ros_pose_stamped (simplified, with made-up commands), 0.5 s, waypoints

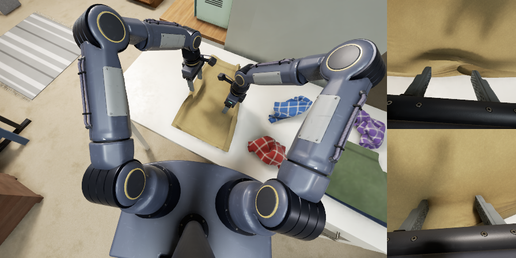R 513 -90 818, 5 13 -99, 94 -34 0, 80. L 555 76 897, -5 -13 -99, -94 34 0, 68. Base. Head 9 66. Camera 33 9 1557, 40 6 -91, 15 -99 0
right_pose: {position: {x: 0.5126, y: -0.0904, z: 0.8184}, orientation: {x: -0.817, y: -0.572, z: -0.057, w: 0.041}}
right_gripper: {position: 0.0804}
left_pose: {position: {x: 0.5553, y: 0.0762, z: 0.8969}, orientation: {x: 0.574, y: -0.816, z: 0.039, w: 0.056}}
left_gripper: {position: 0.0682}
base: {forward: 0.0000, left: 0.0000, turn_left: 0.000}
head: {pan: 0.148, tilt: 1.150}

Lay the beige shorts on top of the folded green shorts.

right_pose: {position: {x: 0.5066, y: -0.1085, z: 0.8183}, orientation: {x: -0.817, y: -0.572, z: -0.057, w: 0.041}}
left_pose: {position: {x: 0.5552, y: 0.0762, z: 0.8969}, orientation: {x: 0.574, y: -0.816, z: 0.039, w: 0.056}}
base: {forward: 0.0000, left: -0.0001, turn_left: 0.000}
head: {pan: 0.146, tilt: 1.149}
